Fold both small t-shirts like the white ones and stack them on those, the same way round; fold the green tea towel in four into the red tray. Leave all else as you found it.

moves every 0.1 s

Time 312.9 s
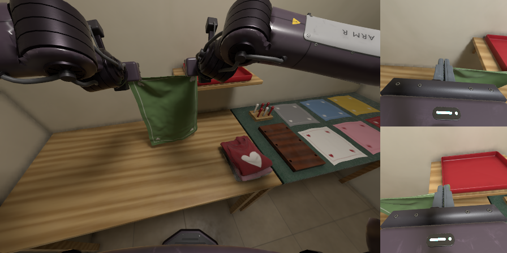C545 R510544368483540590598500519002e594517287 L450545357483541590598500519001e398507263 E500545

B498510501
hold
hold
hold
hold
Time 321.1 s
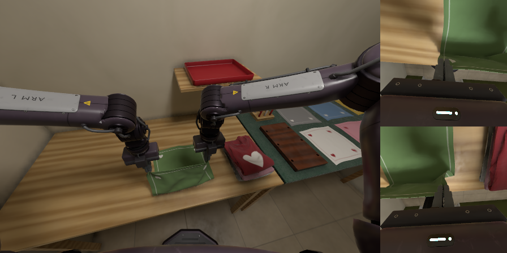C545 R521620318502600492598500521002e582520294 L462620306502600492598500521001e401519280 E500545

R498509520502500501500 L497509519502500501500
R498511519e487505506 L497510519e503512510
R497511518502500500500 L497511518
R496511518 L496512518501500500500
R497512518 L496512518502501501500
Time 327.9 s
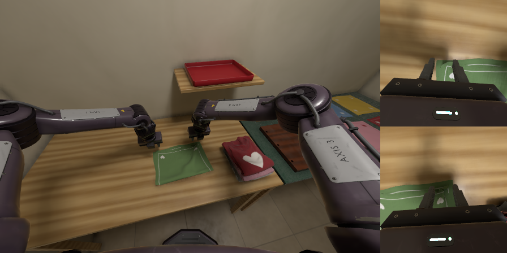C545 R513646366494596529598500521040e567543303 L453646353494596529598500520040e406545292 E500545

hold
R501498497 L501498498
hold
hold
R502499491 L503498499499500500500e506497503
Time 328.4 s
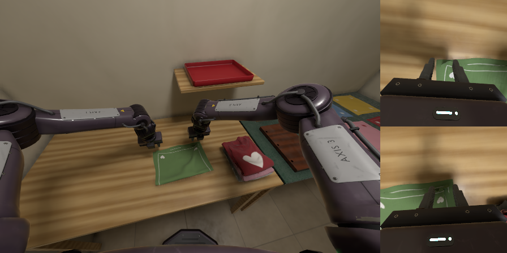C545 R513646366494596529598500521040e568543303 L453646353494596529598500521040e406545292 E500545

R504498482499500500503 L507498498498499499503
R505496473498499500500 L512497498496499499500
R504496467498499500505 L515497498495499499504
R503498464498499499500e509492497 L517498498495499499500
R501498465498499499506 L517498498495498499506
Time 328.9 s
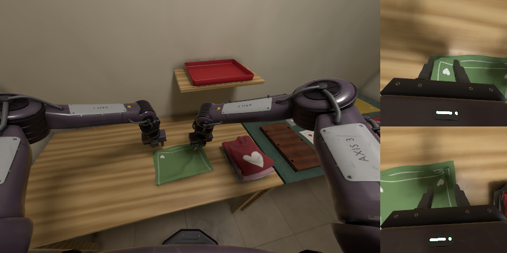C545 R515644351494596526597500522045e574538301 L459644353495598521598500522044e411543295 E500545

R498498467498498500500 L518499498495498499500
R497500468498498500500 L519500498495499499500
R494501467498499499500 L521500499495499499500
R490501466497499499503 L522500499495499499500
R485503466 L523502499495499498500
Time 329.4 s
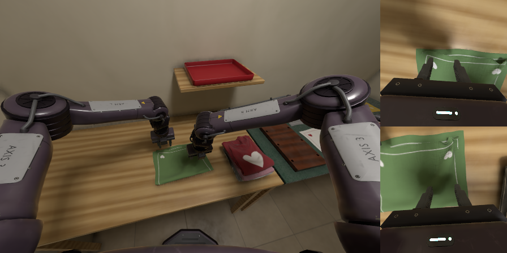C545 R512644335494597523597500525049e576537301 L469645353496599512597500525046e421545300 E500545

R481504467498498499500 L524503500495498498504
R479505472497498499500 L524504500496498499500
R479507478e478505504 L524506499496499499500
R481510485499499500500 L521510500496499499500
R484512491499499500500 L517513500497499499500
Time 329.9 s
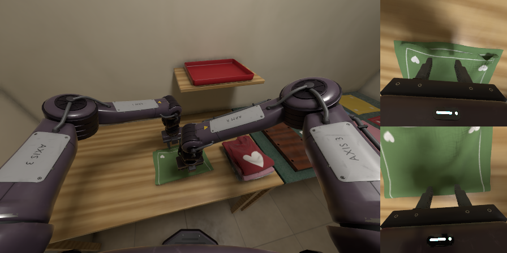C545 R501648320495598518596500527049e566539303 L483648353499600502596500528050e434549304 E500545

R488512495 L512512500498500499500
R491510497 L508509499
R496505497 L505505499500500500500
R499501498
hold
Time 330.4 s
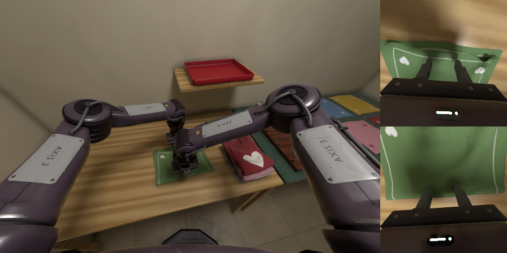C545 R497652319495598518596500528049e562543303 L487653353500600500596500528050e440553304 E500545

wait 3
L499499499
R500500501 L499500499
L499500499
hold
hold
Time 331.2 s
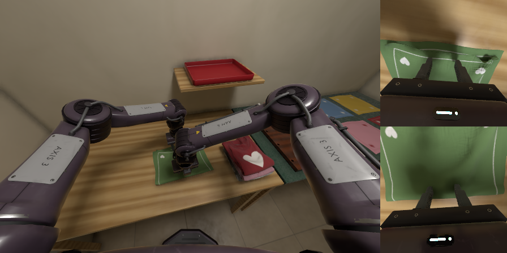C545 R497653319495598518596500528049e562543303 L486653353500600500596500528050e439553304 E500545

R500504499 L500504498
R499509499 L499509497
R499510499 L499511498
R499509499 L500509499500500500500
R500507499 L500507499
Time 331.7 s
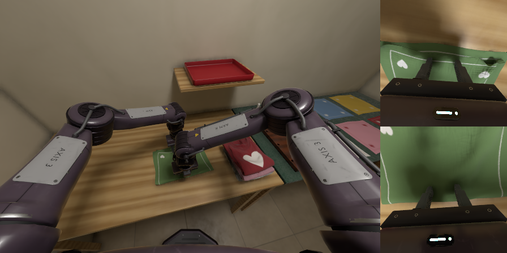C545 R496656319495598518596500528049e560546304 L486657353500600500596500528050e440555304 E500545

R500505499 L500505498
hold
hold
R500503499499500500493 L500503498499500500490
L500503498499500500490
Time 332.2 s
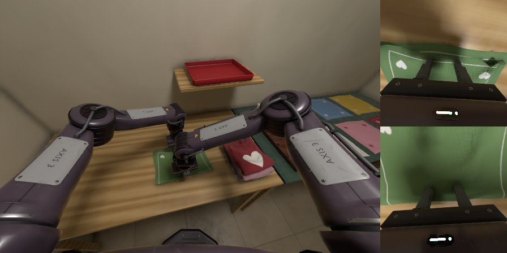C545 R496658320495598518596500528049e560547304 L486658354500600501596500528050e440556305 E500545

L500503498500500500490
hold
hold
hold
R501503499500499500490 L499503498499500500493
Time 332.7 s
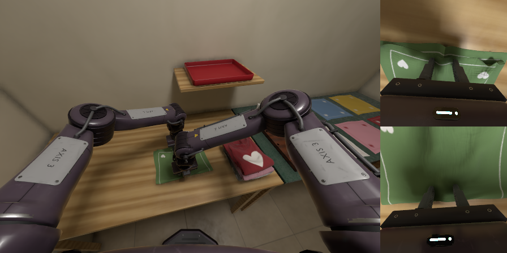C545 R496658320495598517596500528043e560547304 L486658354500600501596500528041e440556305 E500545

R501503499500499500490
R500503499500500500500
hold
R500502499500500500491 L500503499500500500490
L500503499500500500490
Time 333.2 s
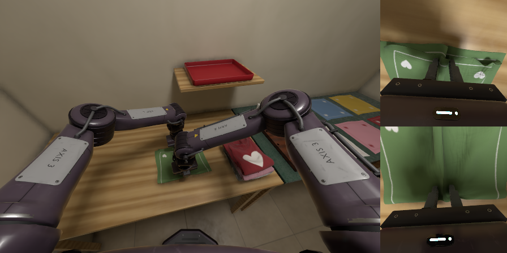C545 R496657320495598518596500528025e560547304 L486658354500600500596500528024e440556305 E500545

L499503498
hold
R501503499500500500490 L499503498500500500490
L499503498500500500490
hold
hold
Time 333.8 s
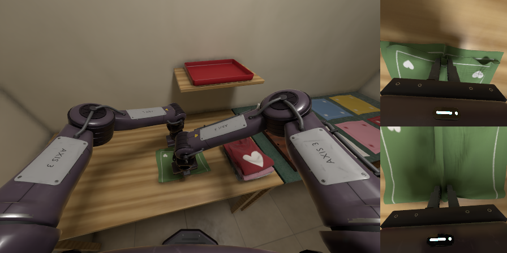C545 R496657320495598518596500528016e560547304 L486658354500600501596500528015e440556305 E500545

R501502499500500500492 L500503498499500500493
R501502499500500500492 L500503498499500500493
R501502499500500500495 L500503498500500500493
hold
R501502499
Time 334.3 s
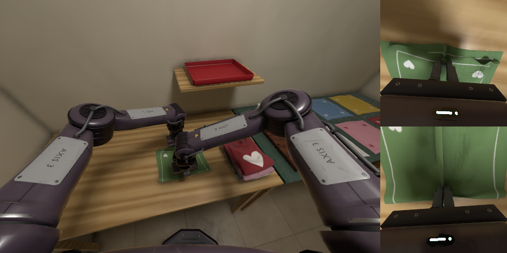C545 R496657320495598518596500528002e560547304 L486658354500600501596500528011e440556305 E500545

L500503498499500500494
L500503498499500500494
L500503498500500500494
hold
L499503498500500500495
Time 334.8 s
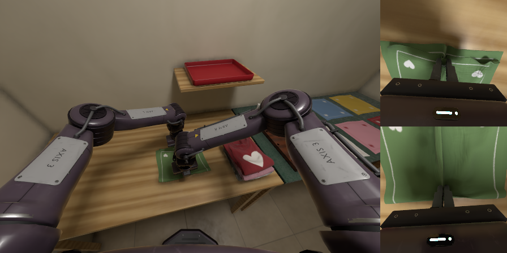C545 R496657320495598518596500528002e560547304 L486658354500600501596500527010e440556305 E500545

L500503498499500500495
L500503499499499500495
hold
L500503498500500500500
hold
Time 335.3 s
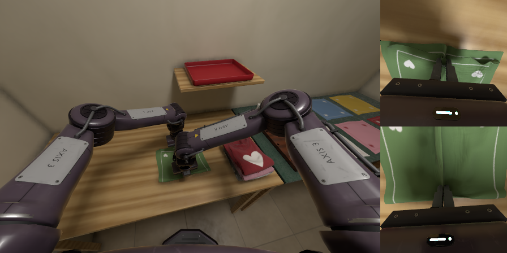C545 R496657320495598518596500528002e560547304 L486658354500600500596500528009e440556305 E500545

hold
R501501499 L500502499
R501500499 L500501499
R501499499 L500500498
R501498499 L500499498
R500497499 L500497498
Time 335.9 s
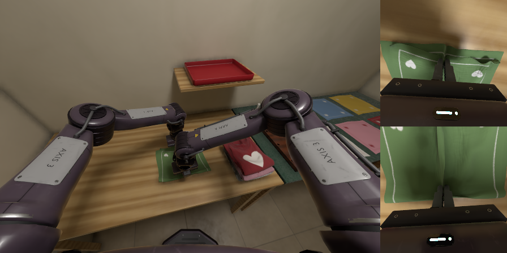C545 R496657320495598518596500528002e560546304 L486658353500600500596500528004e440556304 E500545

R500495499 L500495498
R500491498 L500492499500500500490e504494501
R500488498 L500488499
R501486499 L500484499
R501484499 L500483498
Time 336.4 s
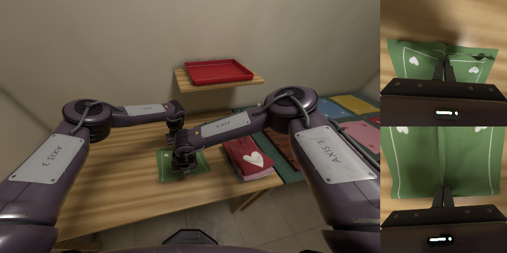C545 R496652319495598518596500528002e561543303 L486653353500600500596500528003e439552304 E500545

R500483499 L500483499
R500484499 L500484499
R501491499 L500490498
hold
R500499499
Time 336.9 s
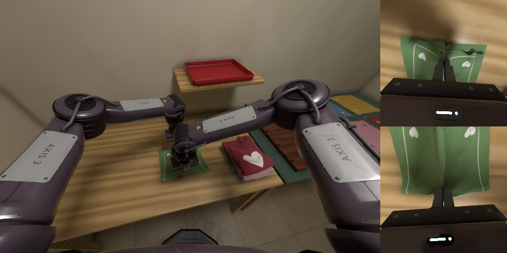C545 R496646319495598518596500528002e563540303 L486647353500600500596500528003e438549304 E500545

hold
L500500499
hold
hold
R500500498
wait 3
R501493499 L500492498
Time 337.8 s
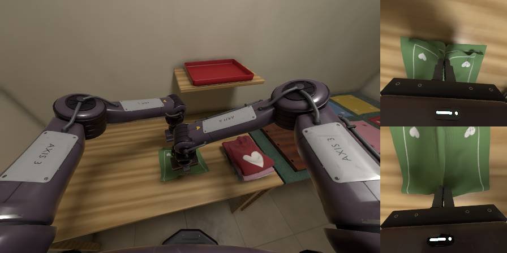C545 R496646319495598518596500528002e563540303 L486647353500600500596500528003e438549304 E500545

R501485498 L501484498
R501476497e504485497 L501476497
R501471496e505481496 L501471495
R501468494 L501468495
R502468493 L501468495e502477497
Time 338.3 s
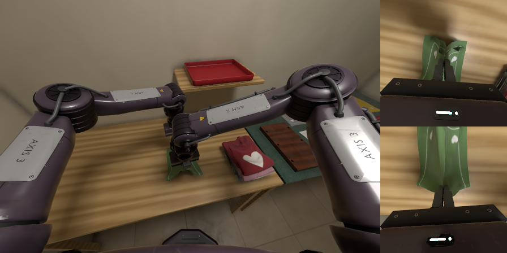C545 R496632317494598518596500528002e566532301 L487632352500600500596500528003e435542303 E500545

R502467493 L501467493e502472495
R502466492 L501466492500499500500e502471494
R502468491500499500500 L501468492e502473493
R502471493500498500500 L500471492500499500500e502476493
R503476496501495499500 L499475492501495500500e498483494
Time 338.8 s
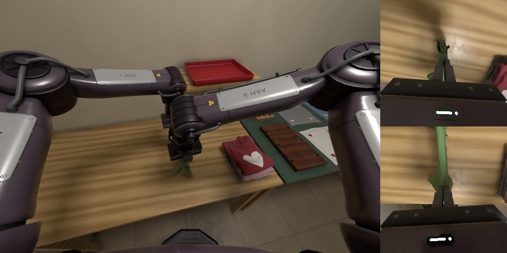C545 R497615314494598518595500531002e570522297 L487615348500600500595500530003e434526299 E500545

R503481499502490499500 L498480493501490499500e493491495
R505484500502487498500 L495484493501487498500e488491493
R507485501502486498500 L492485492501486498500e488489492
R509486501502486499500 L491486491501486498500e485492492
R510487501503486499500 L491487491501485497500e484496493
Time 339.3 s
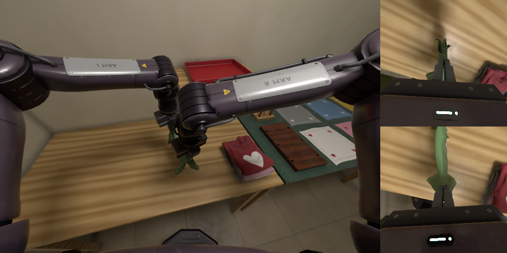C545 R501606315492598520585496553002e575516294 L483607344503600503585495553003e427520295 E500545

R509487501503485498500 L491487493501485497500
R508487502503485498500 L492486495502486498500e488494493
R507487503503486498500 L493487495503486498500e490490491
R506486505504487498500 L493487495503486498500e488492490
R505486506504486497500 L493486495504486498500
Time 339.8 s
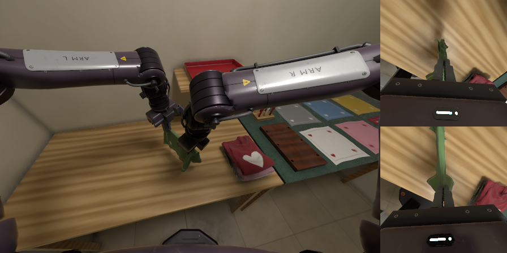C545 R504600317490597524569490572002e581512289 L479601342506599508569490572003e418516289 E500545

R505486508504486497500 L493486496504486498500
R504487510504486497500 L493487496504486497500
R504487512504486497500 L493487497504486497500
R504486513504487498500 L494486497504486498500
R503486514504487498500 L495486497504486498500e494492491
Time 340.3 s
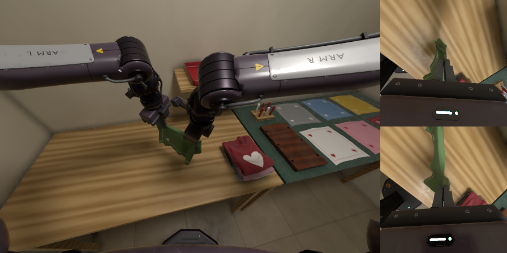C545 R507592324487595529544480587002e585509286 L475593341508598519544480587003e411515285 E500545

R503486514504486497500 L496486497504487498500e497488489
R503485514504486497500 L497485498504487498500e497491491
R502484515505486498500 L498485499504486498500e498494494
R501484516505486499500 L499484500505486498500e500494496
R501484517506487499500 L499484501506486499500e504490494
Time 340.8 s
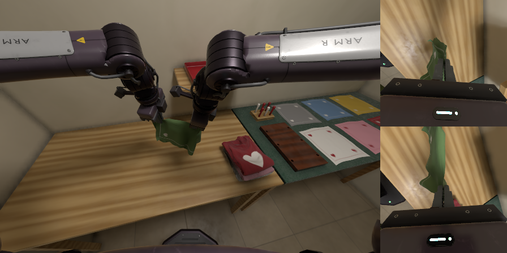C545 R508584334483593533519471594002e587507283 L474584341505595529519470594003e409510280 E500545

R501483517507487500500 L499483502506487500500e508485493
R500482518507487500500 L499482503506487500500e509486494
R500482520506487500500 L500481504507487500500e511486494
R499482522506487500500 L499482506507487500500e513484493
R498481522506487500500 L498481506506487500500e513487496
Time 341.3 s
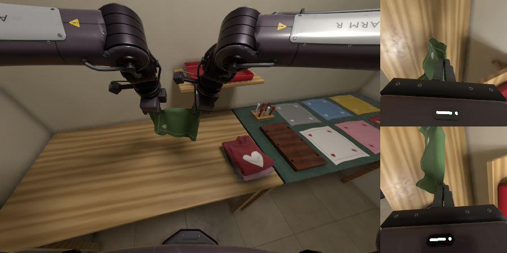C545 R507574345475589538495459591002e589506281 L473575344497591541496459591003e413502275 E500545

R498483520506488500500 L498483505505488500500e512491498
R498486517505490500500 L499486504505490500500e513490497
R499488513504493500500 L499489503504492500500e512490496
R499491508503495500500 L500491502503495500500e510492497
R499496503502497500500 Le506496499
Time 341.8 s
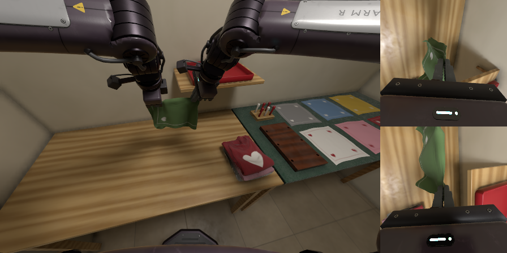C545 R506568353469586540482453586002e589505280 L472569346490588546482453586003e419496272 E500545

L500498499
hold
hold
hold
hold
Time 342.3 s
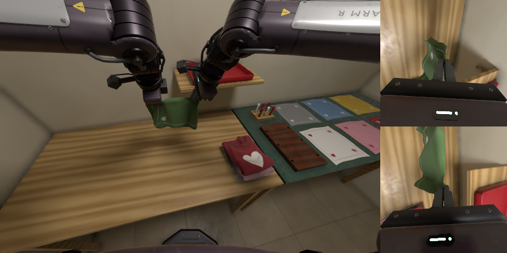C545 R506568353469586541482453586002e589505280 L472569346490588546483453586003e419496272 E500545

L500499499500499500500
R500497499 L500498499
R500493499e498494500 L500494499e501496502
R500488498e498487501 L500488498e501489502
R500483498e498482502 L500482498e501483502
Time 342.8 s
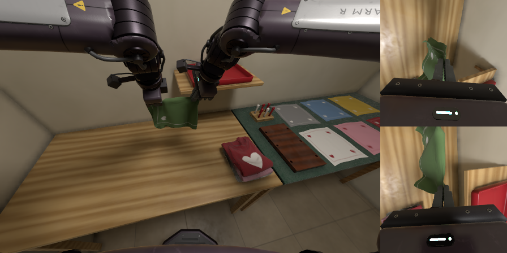C545 R506568353469586540482453586002e589505280 L472568346490588546482453586003e419495271 E500545

R501478498e498480502 L500478498e501481502
R501473499e498479501 L500474499e501479501
R500473499e498479501 L500474499e502479501
R500478499e498480502 L500478499e502480501
R500480499e498481502 L500480499e501481502
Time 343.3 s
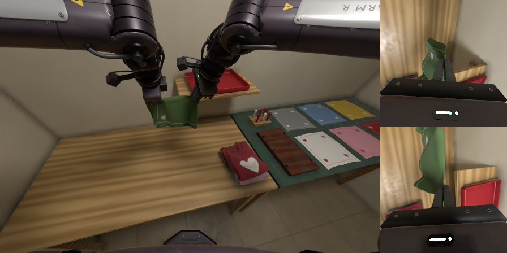C545 R506566353469586541482453586002e589504280 L472567346490588546482453586003e419495271 E500545

R500479499e498480502 L500479499e501481502
R500479498e498480502 L500478498e501481502
R500480498e499481502 L500480498e501481502
R500480498e498481502 L500481498e501481502
R500480499e498481502 L500480499e501481502
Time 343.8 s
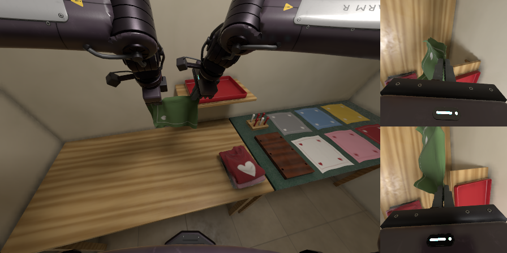C545 R506566353469586541482453586002e589505279 L472567346490588546482453586003e419496271 E500545

R500480499e498481502 L500479499e501481502
R501479499e498481502 L500479499e501481502
R501479498e498481502 L500479498e501481502
R500479498e498481502 L500480498e501481502
R500480498e498481502 L500480498e501481502
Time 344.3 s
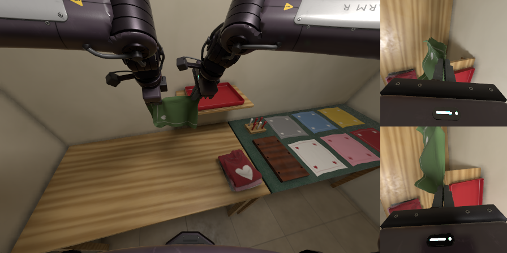C545 R506566353469586541482453586002e589505279 L472567346490588546482453586003e419496271 E500545

R500482499e498482503 L500481499e501481503
R500486499e499483504 L500486499e501482504
R500491499e499489503 L500492499e501489504
hold
hold
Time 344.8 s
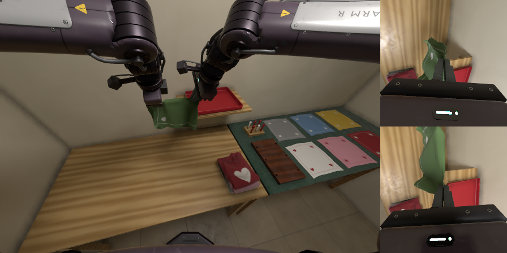C545 R506569353469586541482453586002e589505280 L472569346490588546482453586003e419496272 E500545

hold
hold
hold
B501499500
B504493501
L501499499 B509482503
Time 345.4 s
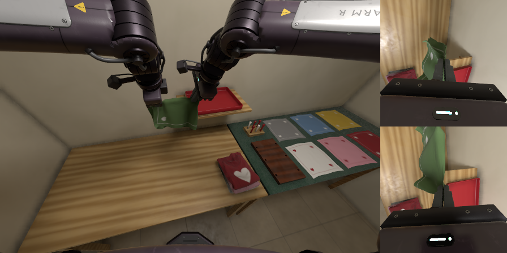C545 R507568353469586541482453586002e590505280 L472569346490588546482453586003e420496272 E500545

B514471505
B519462506
R509500501499500501500 B523454507
B526448508
B527445509
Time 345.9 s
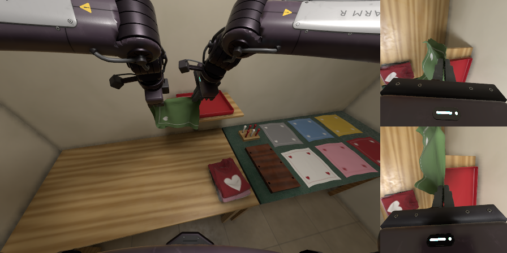C545 R507568354468586540482453587002e589505280 L473569347490588546482453586003e420496273 E500545

B528444509
B527446509
B526450508
B523455507
B519462506
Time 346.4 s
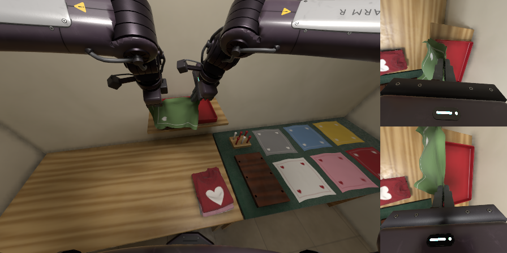C545 R506568353468586540482453587002e588505279 L472569346490588546482453586003e418496271 E500545

R497499498 B514471505
B509482503
B504492501
hold
hold
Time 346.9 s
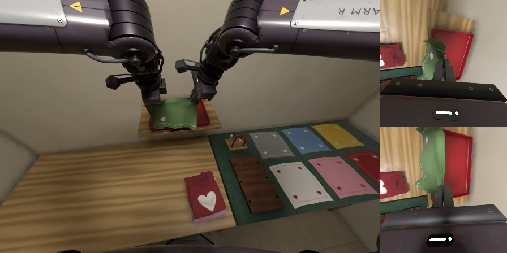C545 R505568353468586540482453586002e587504279 L471569346490588546482453586003e417496271 E500545

hold
hold
hold
hold
hold
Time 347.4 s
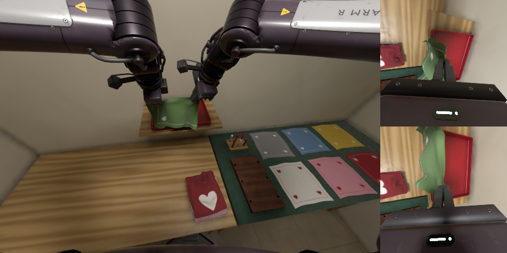C545 R506568353468586540482453587002e588505280 L472569346490588546482453586003e419496272 E500545

hold
hold
R499499498
hold
hold
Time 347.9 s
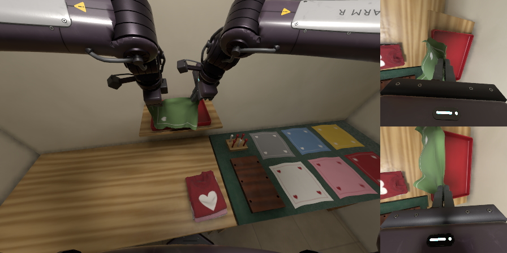C545 R507568353469586540482453586002e589505280 L472569346490588546482453586003e419496272 E500545

hold
hold
hold
hold
hold
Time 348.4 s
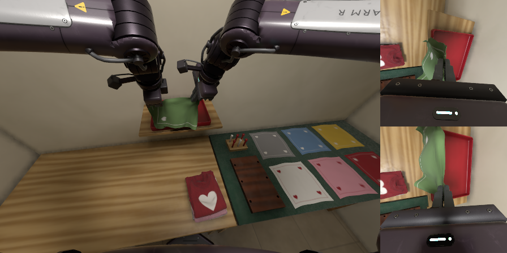C545 R506568353469586540482453587002e589505280 L472569346490588546482453586003e419496272 E500545

hold
hold
hold
hold
hold
R503502500501501500500 L503503501500501500500
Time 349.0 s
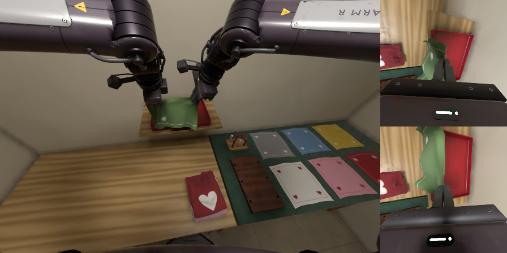C545 R507568353469586540482453586002e589505280 L472569346490588546482453586003e419496272 E500545

R506506502501503499500 L506506505501502500500
R509509505501504499500 L507509509502503500500
R509510508502505498500 L507510513502504500500
R506510511502504499500 L504509516502504500500
R502508514503502500500 L501508517
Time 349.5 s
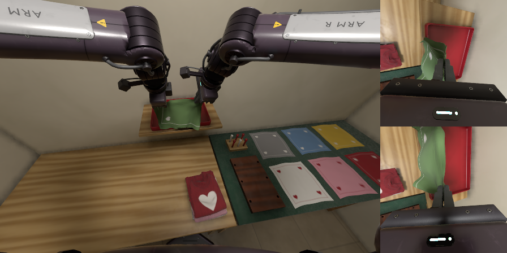C545 R510574358473585545487451586002e588506281 L475574354493587549488451586003e421498276 E500545

R499506517 L499506518502501500500
R498506518502501500500 L498506518503501500500
R498506518502501500500 L498507518
R498507518 L498507518e509506510
R498507518502500500500 L498507518501500500500e510505509
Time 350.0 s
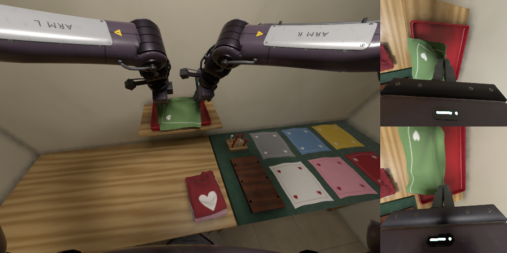C545 R509578369474584547488449585002e584509286 L475578365493586551489449585003e424501281 E500545

R498508518 L498508517502500500500
R499509517 L498509516
R498509516501500501500 L498509516
R498509516 L498509517
R498510516 L498511516
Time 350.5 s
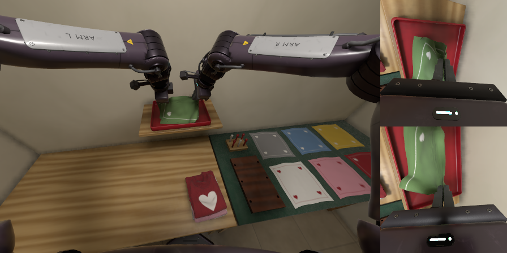C545 R508583379473583549489447584002e579513290 L474584375493585552489448585003e427505285 E500545

R498511515500500500500 L498511515
R498512514 L497511515500500500500
R498512514500500499500 L497512514
R498512514499500499500 L498513513e506518514
R498512514 L498513513500500500500e506519514
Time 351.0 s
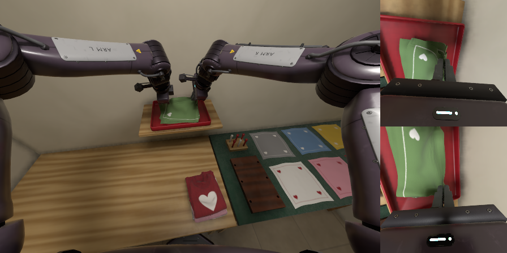C545 R507590388474584547488449585002e572519295 L472591383493586551489448585003e430512291 E500545

R498514513 L497513513499500500500
R498515512500500500500 L498513513
R499514512499500500500 L499514512
R499514511 L499515512499500499500
R499515511 L498515511e509523513
